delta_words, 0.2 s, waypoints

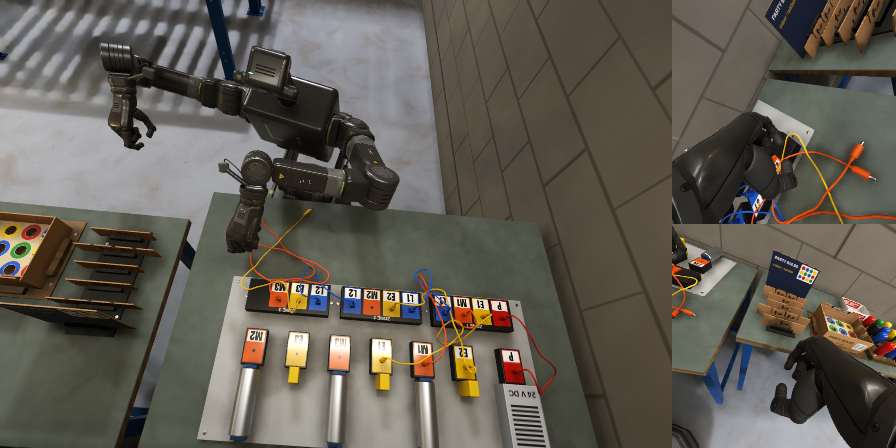R -496 757 654, 24 97 -9, -33 0 -94, 12, tips 18 27 106, 17 66 108, 7 43 74, -10 40 66, -21 39 59. L -170 794 360, 16 98 -10, 51 1 86, 12, tips 17 -28 106, 17 -66 108, 7 -43 74, -10 -40 66, -21 -39 59. Base. Camera 1742, 7 88 47, 100 -8 0

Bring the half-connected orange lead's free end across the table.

R right 0 tipaway 0 open 1t500500500i500500500m500500500r500500499l500500499 L left 20 down 28 away 27 tipaway 8 ccw 8 tipleft 15 open 1t500501501i500500500m500500499r500500499l500500500 B500500500
